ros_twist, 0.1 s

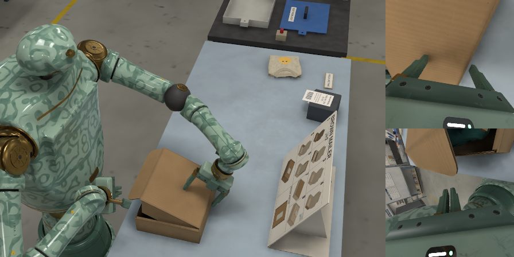R 233 -7 118, -2 78 -62, 22 -60 -77, 5. L 488 86 88, -47 -16 -87, 87 3 -48, 100. Base. Camera 842 -976 1366, -25 71 -66, 95 32 -1

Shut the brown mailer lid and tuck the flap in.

right_twist: {linear: {x: 0.003, y: 0.056, z: -0.003}, angular: {x: -0.42, y: 0.16, z: -0.07}}
right_gripper: {position: 0.008}
left_twist: {linear: {x: 0.000, y: 0.000, z: 0.000}, angular: {x: 0.00, y: 0.00, z: 0.00}}
left_gripper: {position: 0.100}
cmd_vel: {linear: {x: 0.000, y: 0.000}, angular: {z: 0.00}}
